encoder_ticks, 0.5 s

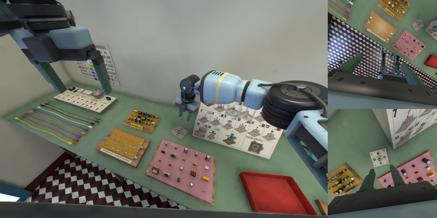R joints 110 14 -108 65 -79 77 -92, 583 -99 155, -1 -1 -100, -63 -78 1, 42. L joints 130 44 -74 108 118 -115 72, 378 213 463, 0 0 -100, 0 -100 0, 110. Torso joints 479. Base. Head 2 42. Camera 147 4 607, 74 2 -67, 3 -100 0
3300,2207,817,2783,1150,2919,996,42,3525,2553,1211,3272,3395,745,2869,110,479,0,0,2048,2070,2527

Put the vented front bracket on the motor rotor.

3299,2205,817,2779,1150,2920,994,42,3524,2554,1211,3271,3393,745,2867,110,479,9,10,2053,2070,2526
